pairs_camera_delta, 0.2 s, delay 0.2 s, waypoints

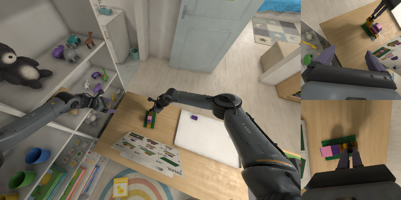R 22 89 870, -36 41 84, 17 -85 49, 14. L -283 42 732, 49 18 85, 53 72 -45, 94. Base. Camera 891, 0 -50 -87

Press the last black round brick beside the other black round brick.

R: position x=+0 y=+3 z=+5 grip=-14 | base forward=+0 left=+0 turn_left=+0.0
